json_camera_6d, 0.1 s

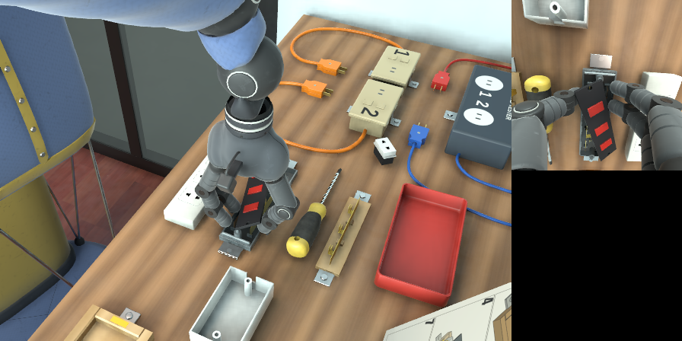R -13 66 827, -3 70 71, -91 -31 27, 36, tips 0 -30 177, 15 28 178, -15 29 178. Base. Camera 660, 1 -71 -70
{"arm": {"position": [-0.013, 0.066, 0.827], "rotation": [-0.411, 0.642, -0.648, -0.911, -0.309, 0.272], "gripper": 0.036, "thumb": [0.000, -0.030, 0.177], "index": [0.015, 0.028, 0.178], "middle": [-0.015, 0.029, 0.178]}, "base": [0.000, 0.000, 0.000]}

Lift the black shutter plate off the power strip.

{"arm": {"position": [-0.013, 0.066, 0.827], "rotation": [-0.411, 0.641, -0.648, -0.911, -0.310, 0.272], "gripper": 0.070, "thumb": [0.000, -0.047, 0.177], "index": [0.015, 0.045, 0.178], "middle": [-0.015, 0.046, 0.178]}, "base": [0.000, 0.000, 0.000]}
